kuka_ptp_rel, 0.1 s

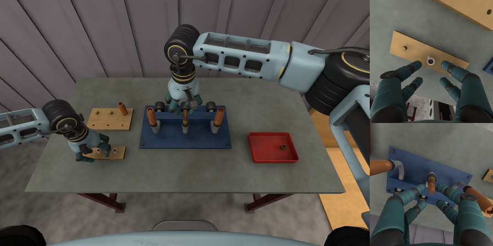R joints 87 13 -92 84 -93 87 142, 475 6 182, 0 0 -100, -32 95 0, 19, tips 19 -18 131, 19 18 131, -19 18 131, -19 -18 131. L joints 76 74 -106 117 -108 66 -20, 378 311 50, 0 0 -100, 39 -92 0, 34, tips 19 25 131, 19 -25 131, -19 -25 131, -19 25 131. Torso joints 796. Base. Head 0 57. Camera 124 2 633, 55 0 -84, 0 -100 0

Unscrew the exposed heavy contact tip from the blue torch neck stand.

R: GRIP(19.4)
L: GRIP(33.6)
